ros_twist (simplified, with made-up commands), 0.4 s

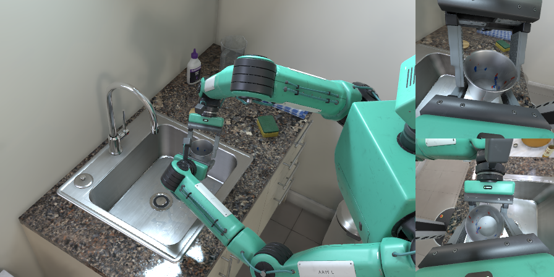R 514 -315 173, 20 60 -77, 95 -32 -1, 75. L 509 -325 125, -48 -72 -49, -83 55 0, 66. Camera 672 631 1207, -13 -69 -71, -99 13 5

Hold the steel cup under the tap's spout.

right_twist: {linear: {x: 0.000, y: 0.000, z: 0.000}, angular: {x: 0.00, y: 0.00, z: 0.00}}
right_gripper: {position: 0.066}
left_twist: {linear: {x: 0.000, y: -0.002, z: 0.000}, angular: {x: -0.01, y: -0.01, z: 0.00}}
left_gripper: {position: 0.056}
